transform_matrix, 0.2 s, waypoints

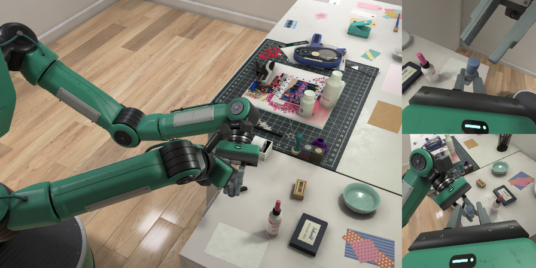R 792 215 200, 24 73 -64, 95 -31 0, 36. L 795 220 117, 27 -82 -50, -95 -31 0, 19. Camera 1062 -438 946, -35 65 -67, 88 48 1
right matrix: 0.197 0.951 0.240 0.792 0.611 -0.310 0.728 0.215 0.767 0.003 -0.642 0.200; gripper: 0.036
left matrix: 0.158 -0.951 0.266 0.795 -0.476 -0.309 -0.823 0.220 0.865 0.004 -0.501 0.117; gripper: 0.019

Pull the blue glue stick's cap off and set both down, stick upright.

right matrix: 0.199 0.949 0.242 0.791 0.611 -0.314 0.727 0.219 0.766 0.003 -0.643 0.182
left gripper: 0.000
